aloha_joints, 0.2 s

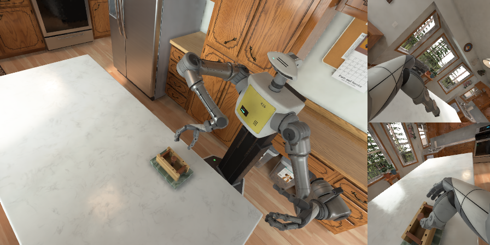R joints 104 30 -96 119 -131 101 12, 567 -3 1118, 66 37 -65, 49 -87 -1, 65, tips 12 12 134, 25 92 135, 6 93 135, -11 90 131. L joints 4 47 47 135 77 -63 87, 502 456 1362, 56 -83 -4, -83 -55 -6, 104, tips 9 10 133, 25 -112 135, 7 -113 135, -11 -113 131. Torso joints 810. Base. Camera 989 485 1959, -43 -54 -73, -87 45 18
[0.072, 0.822, 0.812, 2.354, 1.345, -1.091, 1.527, 1.00, 0.009, 0.010, 0.133, 0.025, -0.112, 0.135, 0.007, -0.113, 0.135, -0.011, -0.113, 0.131, 1.815, 0.515, -1.673, 2.085, -2.292, 1.756, 0.217, 0.62, 0.012, 0.012, 0.134, 0.025, 0.092, 0.135, 0.006, 0.093, 0.135, -0.011, 0.090, 0.131, 0.810, 0.000, 0.000, 0.000]

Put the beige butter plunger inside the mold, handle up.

[0.073, 0.823, 0.811, 2.352, 1.344, -1.092, 1.527, 1.00, 0.009, 0.010, 0.133, 0.025, -0.112, 0.135, 0.007, -0.113, 0.135, -0.011, -0.113, 0.131, 1.905, 0.512, -1.727, 2.189, -2.207, 1.760, 0.341, 0.60, 0.013, 0.011, 0.134, 0.025, 0.089, 0.135, 0.006, 0.092, 0.135, -0.011, 0.090, 0.131, 0.810, 0.000, 0.000, 0.000]
